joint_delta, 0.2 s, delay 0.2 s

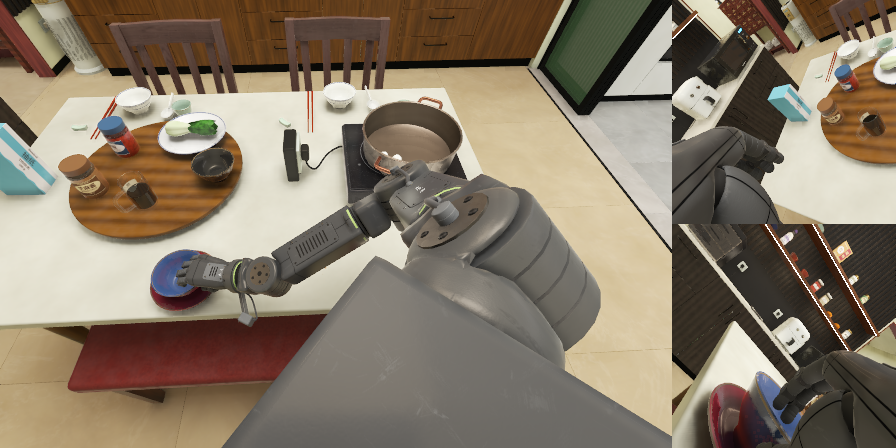R joints 34 45 -81 97 129 32 -81, 517 -116 61, 56 16 -81, 68 47 56, 27, tips 14 19 104, 18 61 105, 6 56 105, -10 55 101, -23 59 92. L joints 124 14 -111 88 -92 69 -105, 570 -11 445, 0 0 -100, -100 0 0, 81, tips 13 10 103, 18 -89 104, 3 -90 105, -11 -90 102, -24 -88 86. Torso joints 776. Camera 99 -60 687, 36 -47 -81, -80 -60 0

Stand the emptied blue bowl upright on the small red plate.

R561609473702654569379505t499497500i500499500m498505500r500506501l500505500
